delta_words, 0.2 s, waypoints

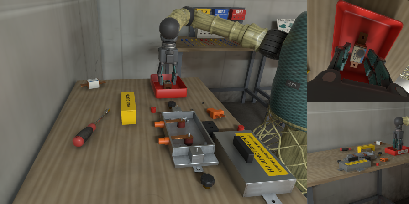R 71 359 969, 0 100 -1, 99 0 12, 50. Base. Camera 409, 1 44 90, 100 -2 0

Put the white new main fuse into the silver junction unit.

R left 23 up 31 away 2 cw 5 open 11 B500500500
